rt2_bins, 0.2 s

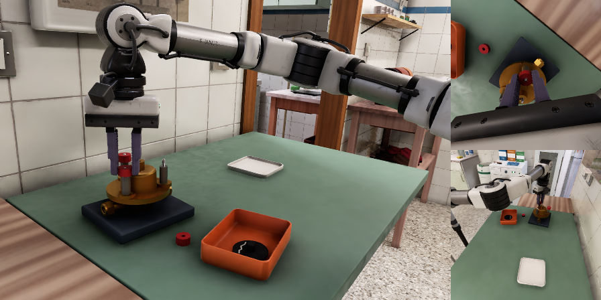R 769 249 976, 0 0 -100, 73 68 0, 23. Base. Camera 322 626 1183, 53 -80 -29, -83 -56 5

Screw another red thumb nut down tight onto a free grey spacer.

0 128 128 128 128 128 44 255 128 128 128
